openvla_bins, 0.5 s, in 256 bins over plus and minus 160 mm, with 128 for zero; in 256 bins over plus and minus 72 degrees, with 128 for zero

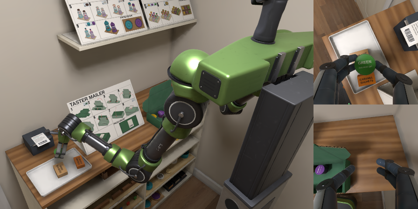R 205 -115 1677, -46 43 78, 70 -37 61, 49, tips 0 -34 146, 12 33 147, -12 33 146. L -468 227 1157, -40 81 43, -27 -55 79, 34, tips 0 25 144, 12 -27 146, -12 -25 146. Base. Camera 1845, 6 -83 -56

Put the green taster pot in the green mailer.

128 128 128 128 128 128 101 128 128 128 128 128 128 128 128 128 200 98 178 127 145 140 39 128 128 128 128 128 128 128 128 128 128 128 128
